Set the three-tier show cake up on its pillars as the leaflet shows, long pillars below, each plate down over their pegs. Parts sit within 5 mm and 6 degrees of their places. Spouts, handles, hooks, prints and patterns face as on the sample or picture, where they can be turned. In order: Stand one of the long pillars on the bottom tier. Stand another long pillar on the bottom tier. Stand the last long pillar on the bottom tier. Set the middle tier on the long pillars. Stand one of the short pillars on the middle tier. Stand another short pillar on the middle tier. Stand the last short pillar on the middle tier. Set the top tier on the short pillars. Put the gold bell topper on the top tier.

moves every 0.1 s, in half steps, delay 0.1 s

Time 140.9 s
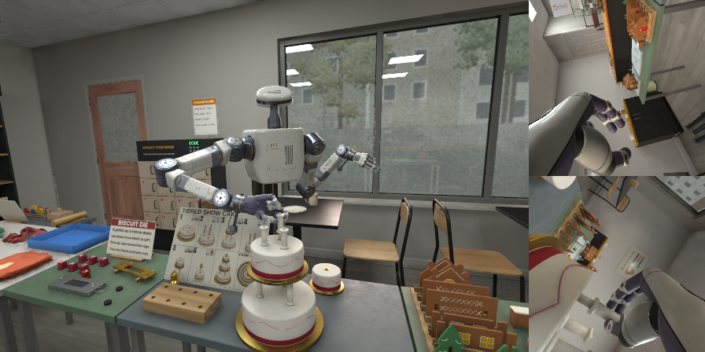C509 R514569454546509412589502546011t515532624i524558625m507558625r490542556l478542551e404540528 L658561627586547481516510598029t515475624i524431625m507431625r490460566l479461560e566593671

R500508500t500514495i499495498r500501500
R500518500
R500524500
R500526500
R500524498
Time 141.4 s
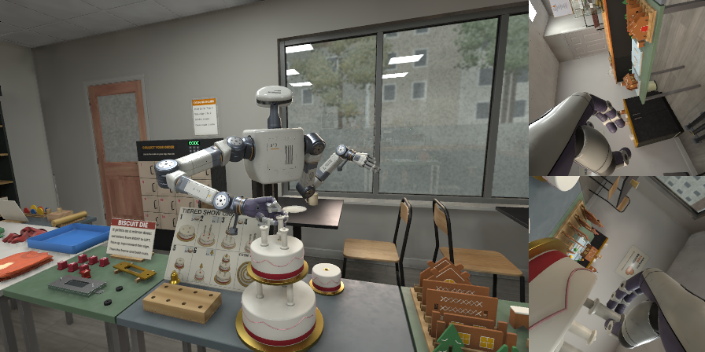C509 R514573454546509412589502546011t515532624i524558625m507558625r490543556l478542551e405542528 L658561627586547481516510598029t515475624i524431625m507431625r490460566l479461560e566593671

R498522498
R498518500
R500514500
hold
